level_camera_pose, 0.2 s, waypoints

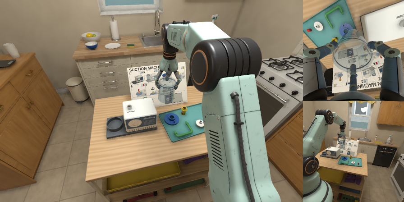R 83 414 593, 0 100 0, -82 0 57, 82, tips 0 -51 146, 42 23 146, -42 23 146. Base. Camera 704, 0 67 74, 100 0 0
R521604398500600500418500557082t500500500i500500500m500500500 B500500500

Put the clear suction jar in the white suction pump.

R508601395500600500418500557068t500531493i458477482m542477483
